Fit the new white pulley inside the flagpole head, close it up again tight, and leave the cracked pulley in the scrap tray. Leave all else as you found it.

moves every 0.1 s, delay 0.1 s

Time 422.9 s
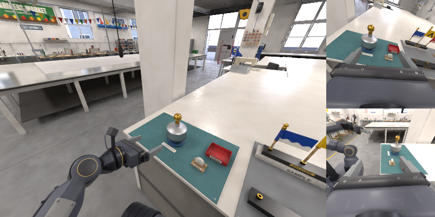C530 R596586278426517565564491576110e585549191 L487591337565528571576483437110e439586219 E548530

hold
R499497500 L500497500
R499490500e500491500 L500490500e500491500
R500481500e500482500 L499482500e500482500
R500475500e500477500 L499476500e500476500
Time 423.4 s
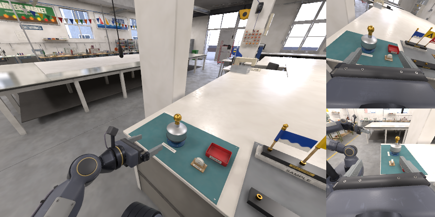C530 R595585278426517565564491576110e585550190 L487590337565528571576483437110e439587219 E548530

R500475500e500477500 L500475500e501476500
R499478500e500478500 L500478500e500478500
R499485500e501481501 L500485500e498482500
hold
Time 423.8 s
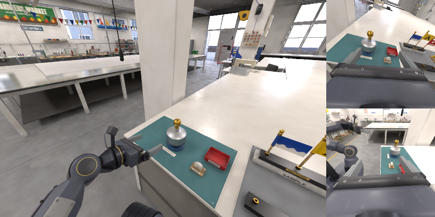C530 R595585278426517565564491576110e584550190 L487590337565528571576483437110e439587219 E548530

R500499501
hold
hold
hold
hold
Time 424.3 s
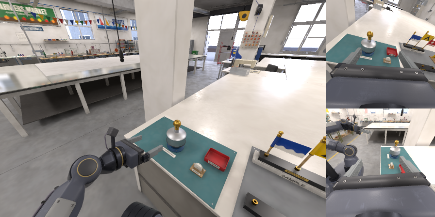C530 R596586278426517565564491576110e585549191 L487591337565528571576483437110e439586219 E548530

Le494504502
Le491507503
hold
hold
hold
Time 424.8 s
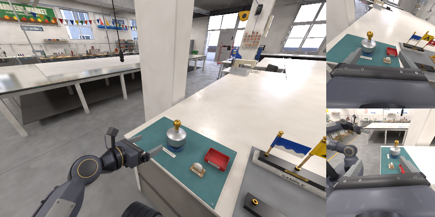C530 R596586278426517565564491576110e585549191 L487591337565528571576483437110e437588219 E548530

hold
B500503500
B499511502
B499521503
R497499502 B498531505
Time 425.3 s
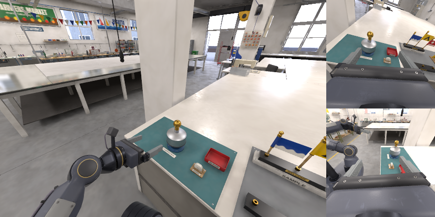C530 R595586278426517565564491576110e584549191 L486591337565528571576483437110e436588220 E548530

B497540506
B496548507
B496556508
B496562509
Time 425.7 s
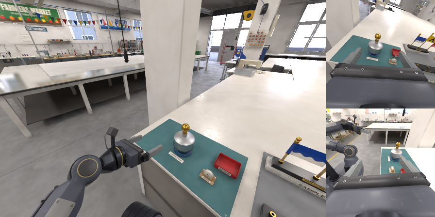C530 R595586278426517565564491576110e584549191 L486591337565528571576483437110e436588220 E548530

L499500501 B495567510
B495571511
B494573511
B494574511
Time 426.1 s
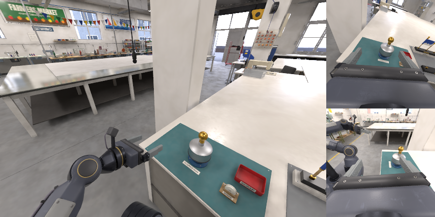C530 R595586278426517565564491576110e585549191 L487591337565528571576483437110e436588220 E548530

B494572511
B495570511
B496564510
B496560509
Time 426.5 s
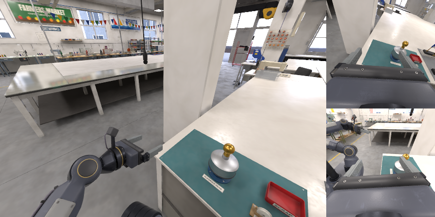C530 R596585278426517565564491576110e583549193 L487591337565528571576483437110e435588221 E548530

B496552508
B497545506
B498535505
B498526504
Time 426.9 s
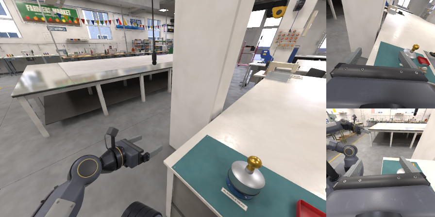C530 R596585278426517565564491576110e585549190 L487591337565528571576483437110e437588219 E548530

B499516503
hold
hold
hold
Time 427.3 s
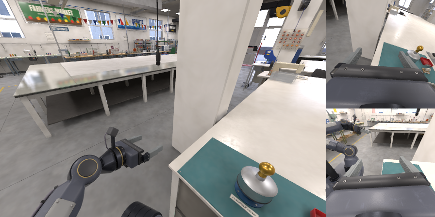C530 R596585278426517565564491576110e585549190 L487591337565528571576483437110e437588219 E548530

hold
hold
E497501
E480506
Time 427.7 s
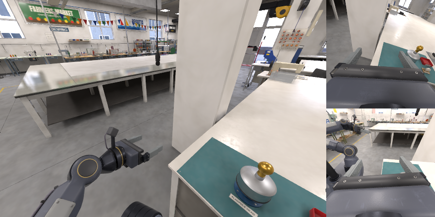C530 R596586278426517565564491576110e585549191 L487591337565528571576483437110e437588219 E548530

E450516
E415527
E385536
E368541
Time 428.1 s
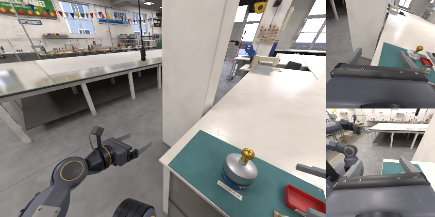C533 R587584292417517553552491585110e590547205 L470590334553528580585483450110e439587210 E539533

E369541
E387535
E419525
hold
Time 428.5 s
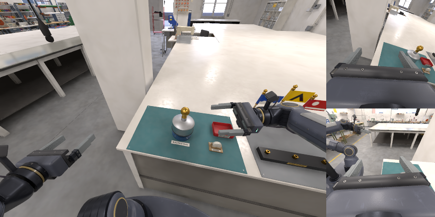C543 R537581331401517498497491600110e588544259 L417586302501528596598483504110e458583181 E506543

hold
hold
hold
hold
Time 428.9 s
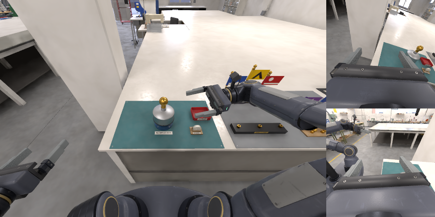C545 R526580335402517488486491599110e584543269 L409586293490528596597483515110e464582177 E500545

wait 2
R494505508499502493497
R489510516498505486494
R485512521497506482500
R485513522497507481491
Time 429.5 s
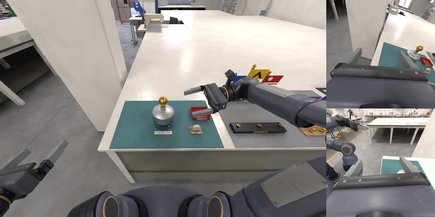C545 R524582338404526490488493599110e583543270 L409585293490528596597483515110e464582177 E500545

R486513522497507480500
R486513522498507480500
R486512521498506481500
R487512521497506481495
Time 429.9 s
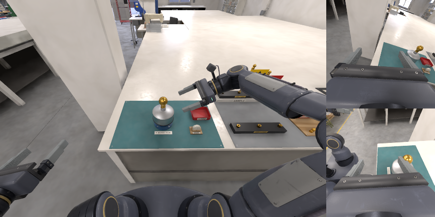C545 R518587347414551497496500600101e581543274 L409586293490528596597483515110e464582177 E500545

R488512522497507481500
R487512522498507481497
R487512521498507481500
R488512520497507481497
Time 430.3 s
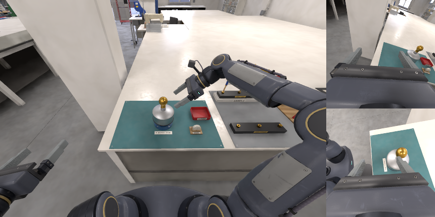C545 R513593356431572501506504600093e576543281 L409586293490528596597483515110e464582177 E500545

R489511520497507481500
R489511520497506481497
R489511520498506481500
R488510520498506481497
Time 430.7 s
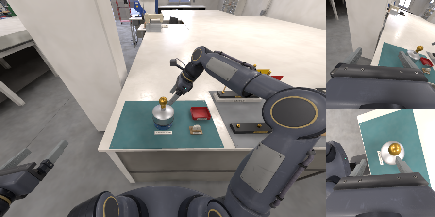C545 R508597365453588503516505599087e566545291 L409586293490528596597483515110e464582177 E500545

R488509519498507481500
R489510519497507482497
R490510519497506482500
R491509518497506482500
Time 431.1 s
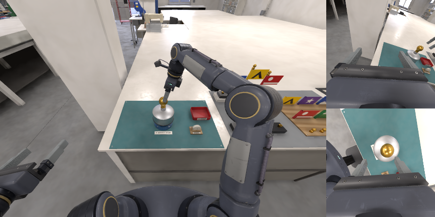C545 R503602375482598502528503596081e546553305 L409586293490528595597483515110e464582177 E500545

R492506514498504486500
R495503508499503491500
R499501503
R500500500
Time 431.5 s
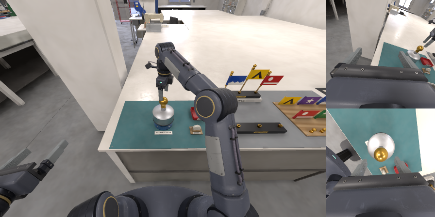C545 R500605379499600500533501594081e536559311 L409586293490528595597483515110e465582177 E500545

hold
hold
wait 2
R501499499
R502498498
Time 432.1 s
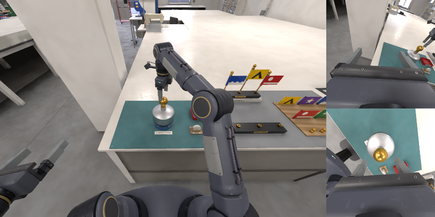C545 R500605380500600500534500594081e535560311 L409586293490528596597483515110e464582177 E500545

hold
R501499499
hold
hold
R500509499500500500496
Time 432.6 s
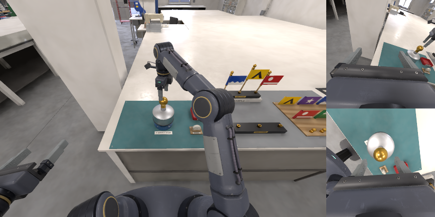C545 R500605380500600500534500594081e535560311 L409586293490528596597483515110e464582177 E500545

R500520499500500500491
R500530500
R500534500501500500486
R500531499
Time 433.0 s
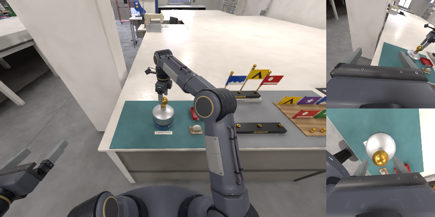C545 R500614380500600500534500594068e536559311 L409586293490528596597483515110e464582177 E500545

R500523499
R500513499
R500508499
R500504499
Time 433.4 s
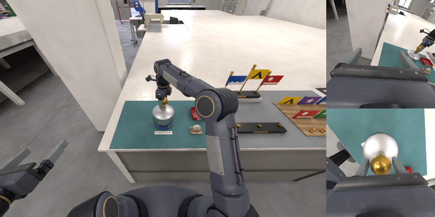C545 R499623380500600500534500594067e537559311 L409586293490528595597483515110e464582177 E500545

R501501499
hold
R501499499500500500460
R500499499500500500460
R500499499500500500460
hold
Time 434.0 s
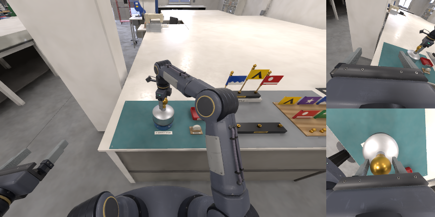C545 R500623380500600500534500594067e537559311 L409586293490528596597483515110e464582177 E500545

R501499499500500500460
R501499499500500500460
R501499499500500500490
R501499499500500500490
R501499499500500500490
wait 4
R501499499500477500500
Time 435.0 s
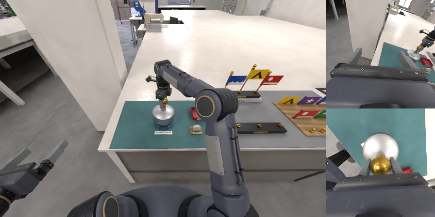C545 R500623380500600500534499594053e537559311 L409586293490528595597483515110e464582177 E500545

R500499499500453500500
R501499499499441500500
R501499499499441500500e511506507
R501499500499442500500
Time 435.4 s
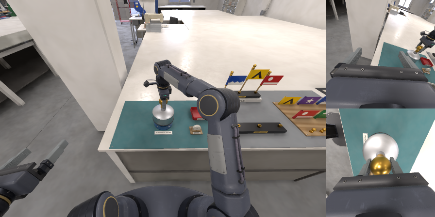C545 R499623380500600501463499593053e541560313 L409586293490528596597483515110e464582177 E500545

R501499500499441500500
R500499500499442500500
R500499500499442500500
R500499500499441500500
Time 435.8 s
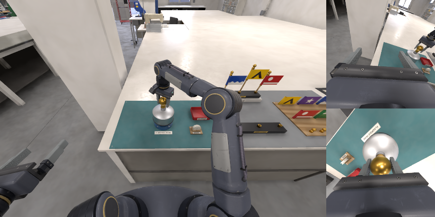C545 R499623380499600500406499534053e544562315 L409585293490528596597483515110e464582177 E500545

R500499501500442499500
R500499501500440499500
R500499501500440500500e507508507
R499499501500441500500
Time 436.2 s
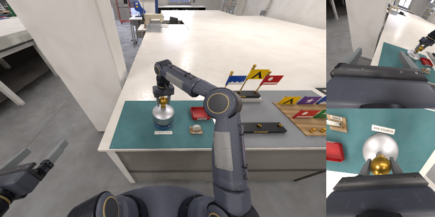C545 R500623380499600500407499463053e546563316 L409585293490528596597483515110e464582177 E500545

R499499501500442500500
R499499501500441500500
R499499500500442500500
R498499500500441500500
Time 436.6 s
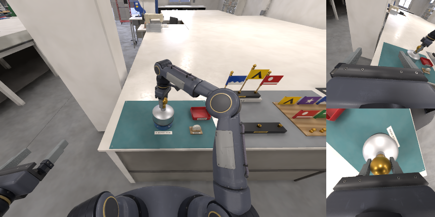C545 R500623380500600500474500403053e549567319 L409586293490528596597483515110e464582177 E500545

R498499500500441500500e505508506
R498499500500441500500
R498499500500441500500
R498499499500441501500
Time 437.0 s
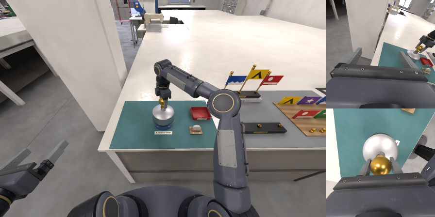C545 R500623380501600500555500417053e551569321 L409586293490528596597483515110e464582177 E500545

R498499499500441501500
R498499499499441500500
R499499499500441500500e503509505
R499499499500442500500
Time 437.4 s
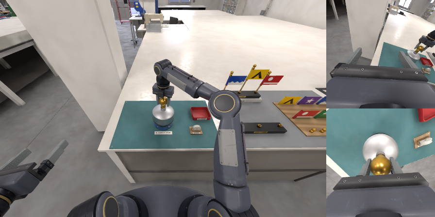C545 R500623380500600500597500474053e552571322 L409586293490528596597483515110e464582177 E500545

R499499499500445500510
R499499498500464500500
R500499498500486500500
R501500499
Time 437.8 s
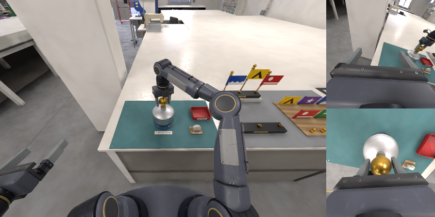C545 R499623380500600500593500537063e553573323 L409585293490528595597483515110e464582177 E500545

R501500500500504500500
R500500499500524500500
R500499499500545500500
R501499499500556500500
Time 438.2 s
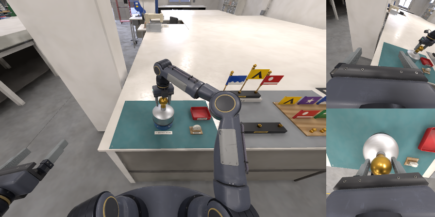C545 R499623380500600500599500516063e553573323 L409585293490528595597483515110e464582177 E500545

R500499499500559500500e498496498
R500499499500558500500
R501499499500559500500
R501499499500558500500
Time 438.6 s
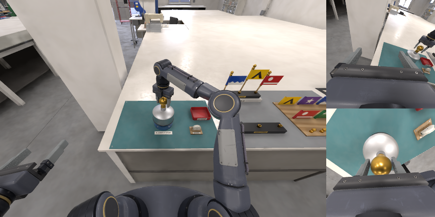C545 R499623380500600500579500439063e552571322 L409586293490528595597483515110e464582177 E500545

R500499499500559500500
R500499499501559500500
R500500499500560500500
R500499499500558500500e496496497
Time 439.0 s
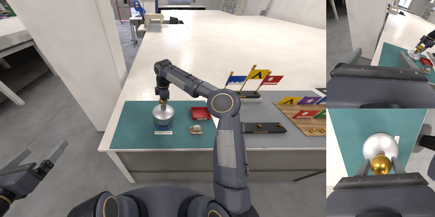C545 R499623380500600500507500400063e550568320 L409586293490528595597483515110e464582177 E500545

R500499499500558500500
R501499499500558500500
R501499499500558500500
R500500499500559500500
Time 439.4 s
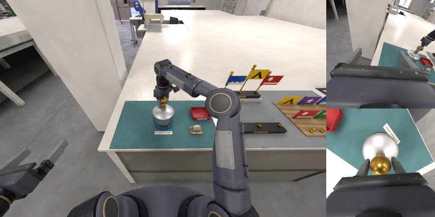C545 R499623380500600500431500427063e548566318 L409586293490528595597483515110e464582177 E500545

R500500500500560500500
R500499499500559500500
R501499499500559500500e496496496
R501499499500559500500
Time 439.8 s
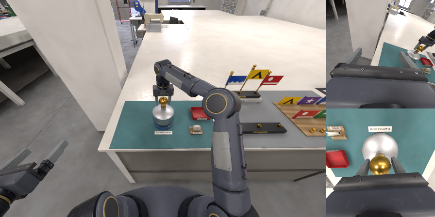C545 R499623380500600500400500503063e545563316 L409586293490528595597483515110e464582177 E500545

R501500499500558500500
R500499499501559500500
R500499499500558500500
R501499499500559500500
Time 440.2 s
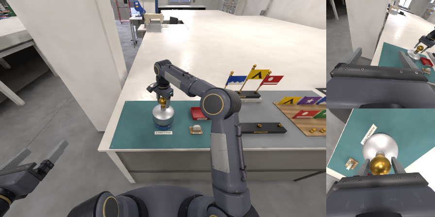C545 R499623380500600500444500583063e541561314 L409586293490528596597483515110e464582177 E500545

R501500499500558500500
R500499499500558500500e493498496
R501499499500556500500
R501499500500536500500
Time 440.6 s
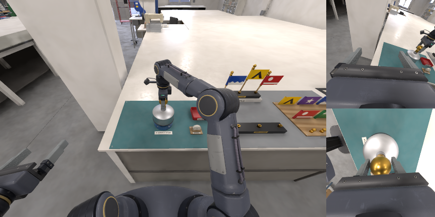C545 R499623380500600500513500599063e539560312 L409586293490528596597483515110e464582177 E500545

R500499500500514500500
hold
R500500499501500500460
R501500499501499500460
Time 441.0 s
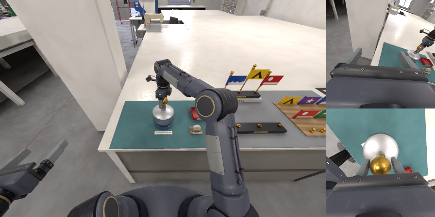C545 R499623380500600500534500594063e538559311 L409586293490528595597483515110e464582177 E500545

R501499499500499500460
R501499499500500500460
R501499499500496500490
R501499499500477500490
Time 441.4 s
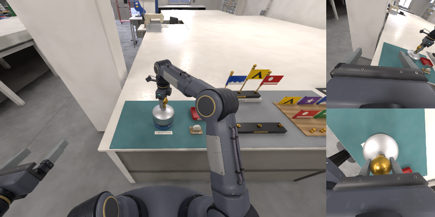C545 R499623380500600500533500594053e538559311 L409586293490528595597483515110e464582177 E500545

R501499499500456500490
R501499499500444500500
R501499499500441500500
R501499500500442500500
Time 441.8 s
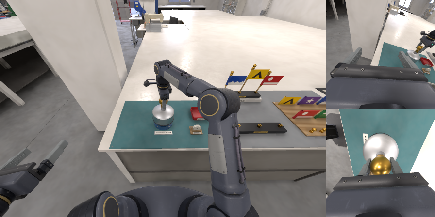C545 R499623380500600501463499593053e541560313 L409586293490528596597483515110e464582177 E500545

R501499500499441500500e509507508
R501499500499441500500
R501499501499441500500
R500499501500442500500
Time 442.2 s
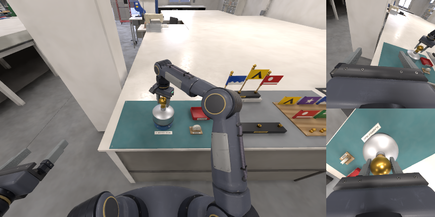C545 R499623379499600500406499534053e544562315 L409586293490528596597483515110e464582177 E500545

R500499501500442500500
R500499501500442500500
R500499501500441500500
R499499501500441500500e506508507
